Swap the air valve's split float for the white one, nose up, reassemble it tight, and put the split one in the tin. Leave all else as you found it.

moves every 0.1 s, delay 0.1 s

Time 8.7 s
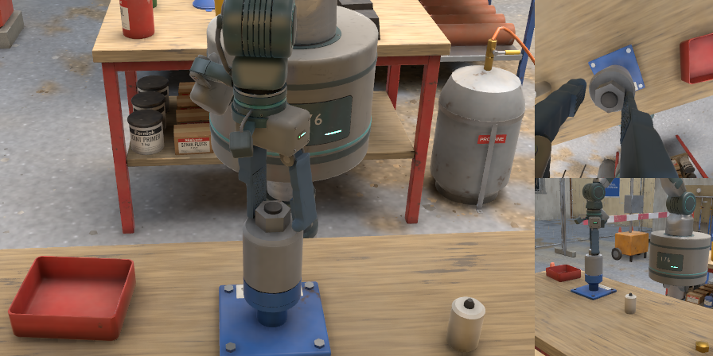C532 R497633446500600500424500565057e506507518

R512498506500559500500
R513498503501559500500
R514499500501559500500
R513499498500559500500
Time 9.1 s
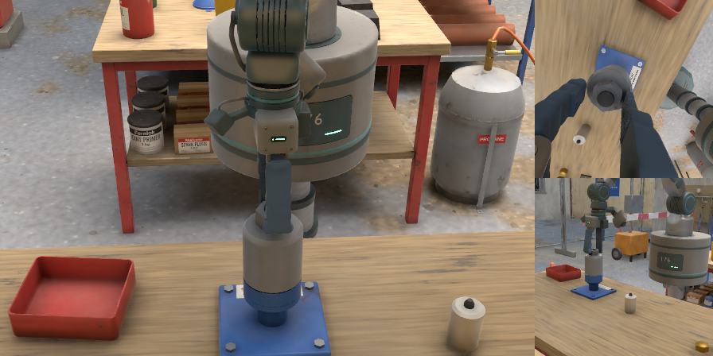C532 R502633448500600500501500600057e508506519

R512499496500559500500
R511498493500559499500
R508499490500558500500
R505499489500558500500
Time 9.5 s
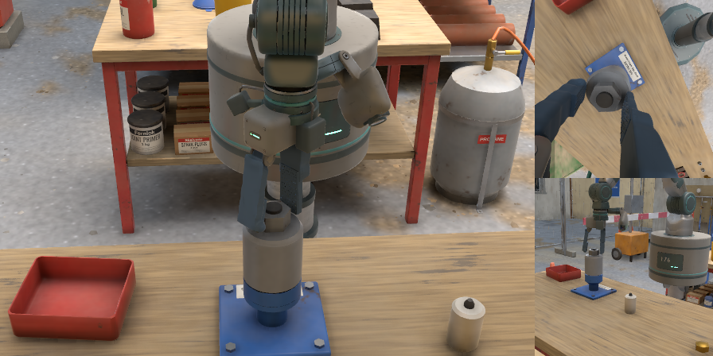C532 R507633446500600500577500563057e511507518

R503498489499559500500
R501498489499559500500
R498498489500558500500
R495499490500558500500
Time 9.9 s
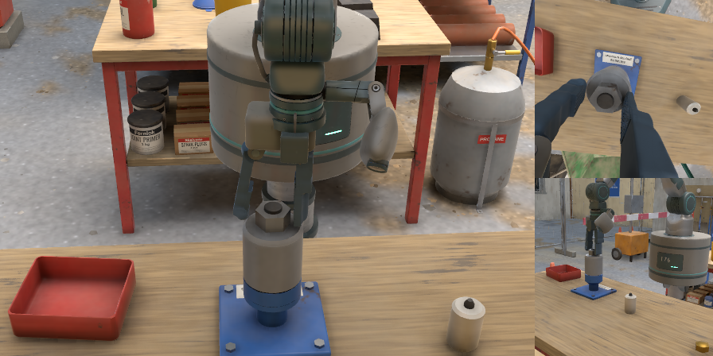C532 R508633441500600500598500482057e511509515

R492499491500559500500
R490499493500559500500
R489499496500559501500
R488499498500558501500
